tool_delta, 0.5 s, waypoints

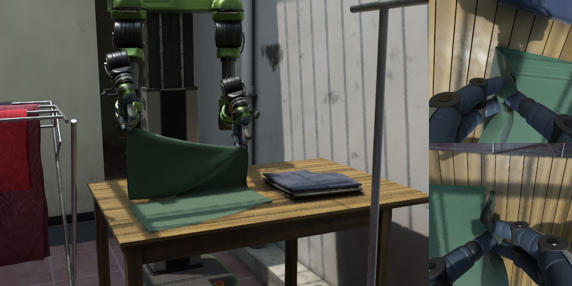R -306 259 1711, 0 100 0, -49 0 87, 0, tips 0 -12 144, 12 0 145, -12 1 145. L 99 359 1862, 0 100 0, 47 0 -88, 0, tips 0 12 144, 12 -3 146, -12 -3 146. Base. Camera 1328, 0 18 98, 100 1 0

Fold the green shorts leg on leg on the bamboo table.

R499502500t500524487i500482490m500482490 L500500499500500501500t500475486i500520488m500519489
